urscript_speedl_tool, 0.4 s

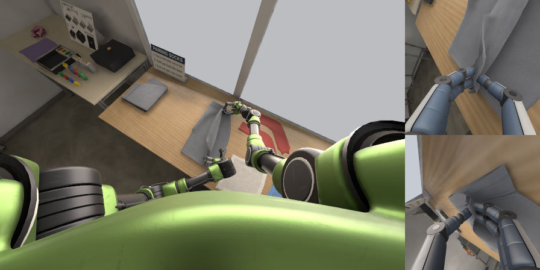R 168 853 589, -60 70 38, 28 63 -72, 1, tips 0 -9 145, 12 9 146, -12 8 147. L 32 836 206, -60 71 38, 78 61 9, 0, tips 0 15 145, 12 -2 147, -12 -4 146. Base. Head -5 66. Camera 1703, 0 91 41, 100 0 0

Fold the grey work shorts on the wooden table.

speedl(in_tool([0.025, 0.049, -0.002, 0.07, -0.05, 0.07]), a=5) # right
rq_move(255) # right
set_thumb([0.000, 0.000, 0.000]) # right
set_index([0.000, 0.000, 0.000]) # right
set_middle([0.000, 0.000, 0.000]) # right
speedl(in_tool([-0.046, 0.080, -0.001, 0.07, 0.05, 0.05]), a=5) # left
rq_move(255) # left
set_thumb([0.000, 0.000, 0.000]) # left
set_index([0.000, 0.000, 0.000]) # left
set_middle([0.000, 0.000, 0.000]) # left
set_base([0.000, 0.000, 0.000])
set_head([0.00, 0.00])
